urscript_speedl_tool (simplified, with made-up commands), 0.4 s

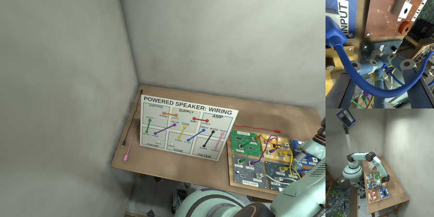R 633 694 108, -31 76 -57, -34 -65 -68, 1, tips 0 -1 142, 10 4 146, -12 5 146. Base. Camera 754, 0 84 54, 100 0 0

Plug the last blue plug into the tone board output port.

speedl(in_tool([-0.001, -0.006, 0.008, 0.00, -0.01, -0.01]), a=5)
rq_move(228)
set_thumb([0.000, 0.000, 0.000])
set_index([0.000, 0.000, 0.000])
set_middle([0.000, 0.000, 0.000])
set_base([0.000, 0.000, 0.000])
